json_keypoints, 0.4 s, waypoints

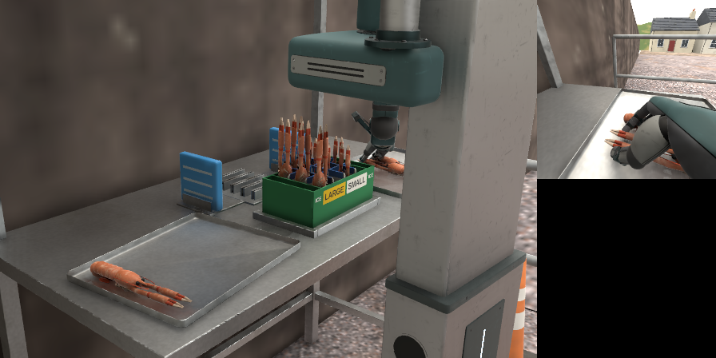R 476 -493 24, 63 -4 -77, -5 -100 0, 15, tips 16 25 124, 15 67 125, 6 43 66. Base. Camera -535 859 522, 69 -65 -32, -68 -73 0
{"arm": {"points": [399.9, -488.9, 116.8, 477.0, -475.7, 24.1, 475.1, -511.0, 24.2], "thumb": [15.5, 24.9, 124.1], "index": [15.0, 67.2, 125.5], "middle": [6.3, 43.5, 66.0]}, "base": [0.0, 0.0, 0.000]}

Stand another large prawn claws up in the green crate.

{"arm": {"points": [386.9, -487.6, 219.4, 456.5, -479.5, 121.4, 456.0, -499.9, 121.5], "thumb": [15.5, 32.0, 123.1], "index": [15.9, 60.2, 123.5], "middle": [6.3, 44.5, 65.0]}, "base": [-0.1, 0.0, 0.000]}
